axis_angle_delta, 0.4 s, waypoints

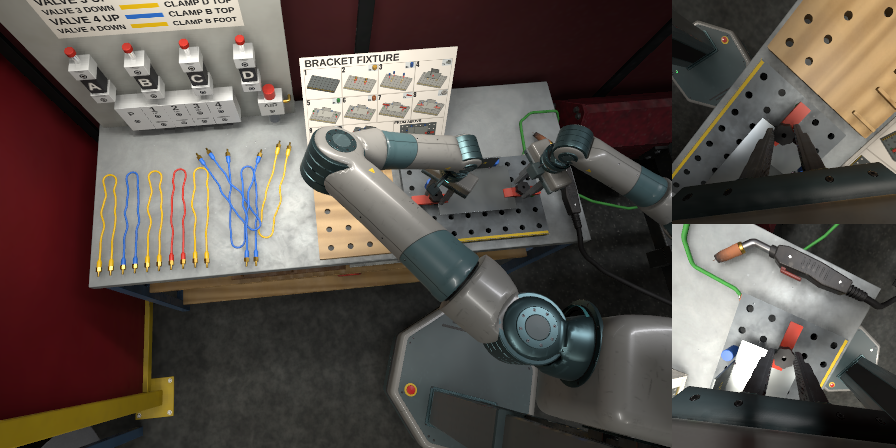R 532 110 72, 0 0 -100, -82 -57 0, 36. L 449 346 72, 0 0 -100, 36 93 0, 36. Base. Camera -40 532 1199, 29 6 -96, 24 -97 2

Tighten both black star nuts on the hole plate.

right position: 0.0 0.0 0.0; rotation: 0.00 0.00 1.00 23.3; gripper: 4.7
left position: 0.1 0.0 0.1; rotation: 0.00 -0.02 1.00 23.3; gripper: 4.7
base: 0.0 0.0 0.0
